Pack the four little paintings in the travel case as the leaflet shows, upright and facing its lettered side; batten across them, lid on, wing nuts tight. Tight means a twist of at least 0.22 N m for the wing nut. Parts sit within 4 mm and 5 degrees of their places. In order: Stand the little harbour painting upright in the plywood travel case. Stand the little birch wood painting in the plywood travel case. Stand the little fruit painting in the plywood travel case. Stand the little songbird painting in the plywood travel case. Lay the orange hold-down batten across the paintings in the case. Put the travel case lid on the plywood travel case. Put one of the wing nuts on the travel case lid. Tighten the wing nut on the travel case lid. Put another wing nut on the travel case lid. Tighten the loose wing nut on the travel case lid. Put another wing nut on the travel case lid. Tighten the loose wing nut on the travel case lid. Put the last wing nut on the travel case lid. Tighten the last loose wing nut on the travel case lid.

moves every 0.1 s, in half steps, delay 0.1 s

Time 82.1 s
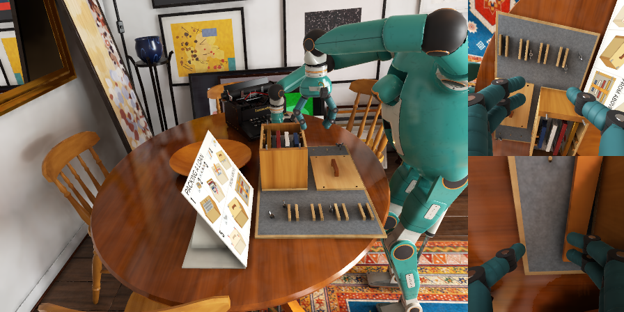C526 R537671620501600500491500400050t500466645i512533647m488533647e598592657 L552600494499600500400499492050t500534646i512467646m488467646e607535444

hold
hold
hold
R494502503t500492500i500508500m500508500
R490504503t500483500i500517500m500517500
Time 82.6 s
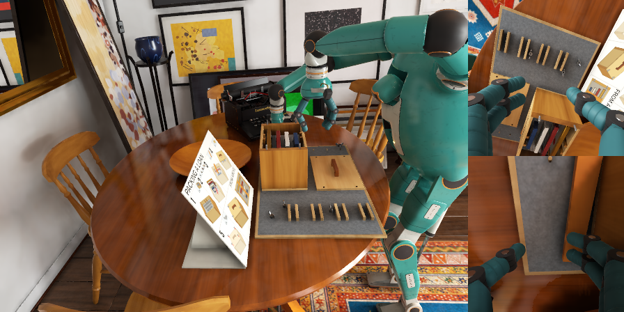C526 R537671620501600500492500400050t500466645i512533647m488533647e598592657 L552601494500600500401499483050t500534646i512467646m488467646e607535443

R488504501t500476500i500524500m500524500
R488504501498500502500t500472500i500527500m500527500
R488506503t500482500i500521499m500521499
R490506505498500500500t500488499m500512499
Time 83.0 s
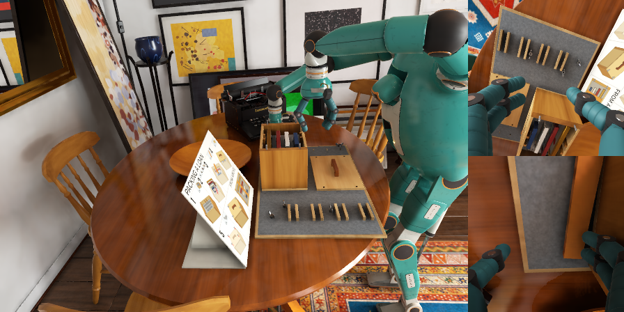C526 R534672620500600499492499400096t500443646i512556647m488556647e597593655 L552601494500600500401499483050t500534646i512467646m488467646e607535443

R490506503t500494499m500505499
R488506503m500503500
R488504501498500500500t500499500i500502500m500503500
R488504503
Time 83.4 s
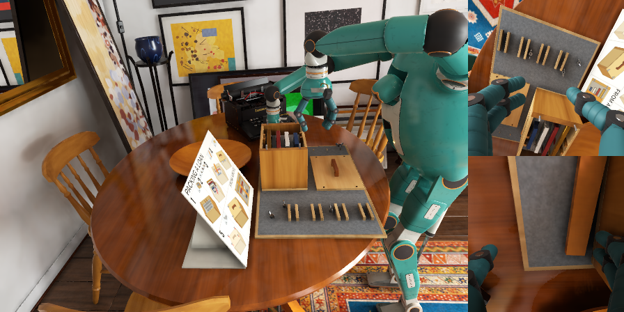C526 R532673621500600498492499400120t500430645i512567647m488567647e597594653 L552601494499600500401499483050t500534646i512467646m488467646e607535443

R488504503i500501500
R488506503m500500499
R488506503498500500500i500499500m500499500
R490506503
